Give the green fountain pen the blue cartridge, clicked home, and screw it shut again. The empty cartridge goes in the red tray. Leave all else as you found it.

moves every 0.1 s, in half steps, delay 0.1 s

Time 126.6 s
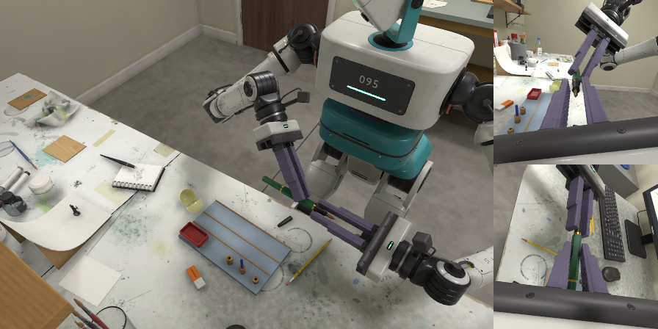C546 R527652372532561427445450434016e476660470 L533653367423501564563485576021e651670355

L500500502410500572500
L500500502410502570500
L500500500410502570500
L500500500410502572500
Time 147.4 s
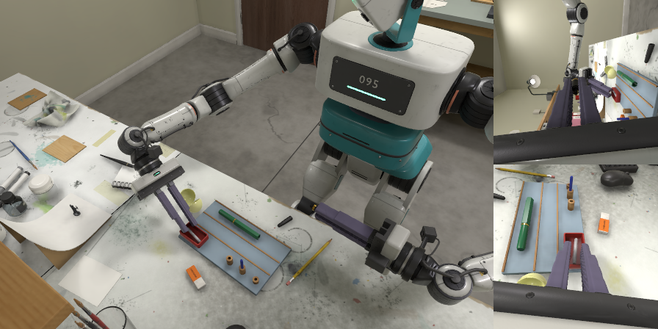C546 R459688379552562441425500433017e472657475 L534653366423501564508599509011e657636342

hold
R507472496500502500500
R517450490500506500505
R544460474498516500500e507524522
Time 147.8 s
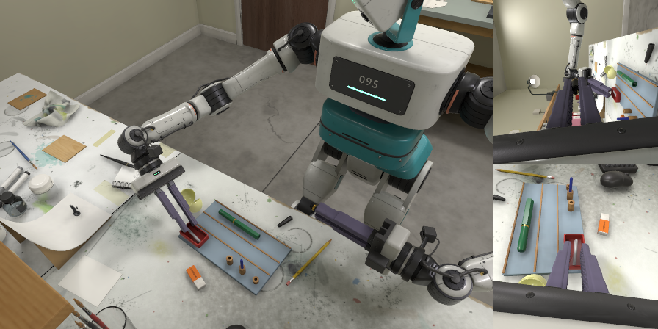C546 R459686379552562441425500434017e472656475 L534653366423501564508599509011e657636342

R573484456497526497509e519546530
R587494449497530497500e524548529
R587494449495528497513
R585498449495526497500
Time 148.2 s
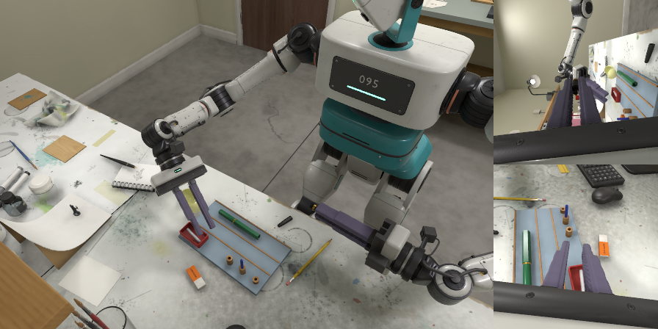C546 R473680370541560432415499448026e475663481 L534653366423501564508599509011e657636342

R576500451497524497500
R552506457497516497500
R527510466
R511510482
